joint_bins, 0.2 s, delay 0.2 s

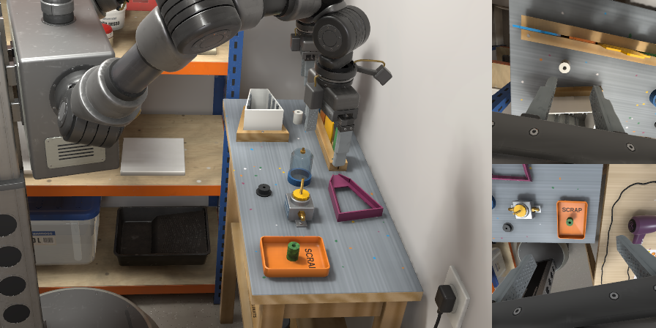R joints -19 142 25 97 -78 47 124, 451 -450 292, 0 0 -100, 0 -100 0, 110. L joints 115 -10 -130 46 -71 46 129, 661 60 147, 6 -2 -100, -28 -96 1, 46. Torso joints 648. Base. Camera -73 -1369 926, 32 77 -55, 94 -34 7

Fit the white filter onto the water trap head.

128 128 128 128 128 128 128 255 126 134 134 136 128 119 130 107 128 128 128 128
